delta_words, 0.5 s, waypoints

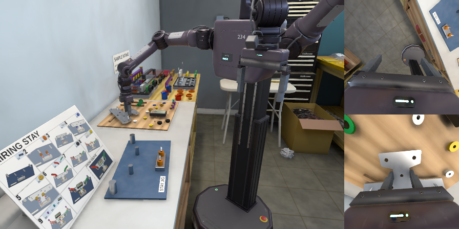R -297 548 1364, 1 100 0, 54 -1 -84, 43. L 245 193 616, 0 100 0, -67 0 74, 110. Base. Camera 1441, -1 39 92, 100 2 0

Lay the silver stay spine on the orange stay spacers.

R right 6 up 37 near 18 cw 1 close 10 L left 1 tipaway 0 B500500500
